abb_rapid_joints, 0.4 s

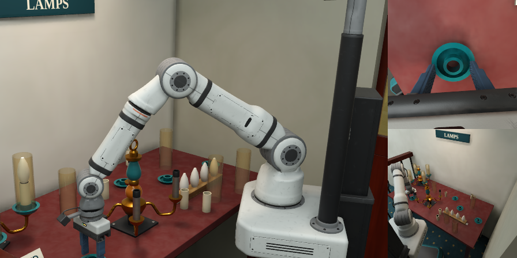R joints -26 51 96 0 33 146, 570 249 36, -1 0 -100, 87 -50 -1, 60. Torso joints 516. Camera 92 1384 809, 16 -94 -30, -98 -18 4
MoveAbsJ [-26.0,51.0,95.9,0.2,33.5,145.9], vmax, fine, tool0;
g_MoveTo 59.8;
Set_torso [516.5];

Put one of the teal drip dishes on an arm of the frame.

MoveAbsJ [-26.0,52.2,95.5,0.2,32.7,145.9], vmax, fine, tool0;
g_MoveTo 31.8;
